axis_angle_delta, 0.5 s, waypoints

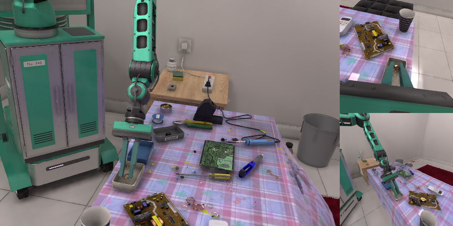R 907 22 41, 48 -42 -77, -65 -76 0, 19. Camera 1656 -371 682, -72 53 -44, 56 82 7

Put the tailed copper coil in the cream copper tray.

position: 0.0 0.0 -1.8; gripper: 3.4
